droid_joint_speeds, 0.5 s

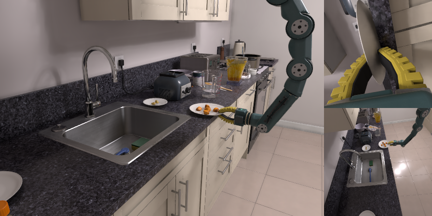R joints -85 -34 13 48 3 63 89, 89 214 8, 13 99 1, 0 1 -100, 2. Torso joints 603. Base. Camera -1133 -28 459, 85 40 -33, 43 -90 -1

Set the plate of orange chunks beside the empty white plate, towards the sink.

[0.03, -0.03, 0.01, 0.06, -0.03, 0.08, 0.02, 1.00, 0.000, 0.000, 0.000, 0.000]
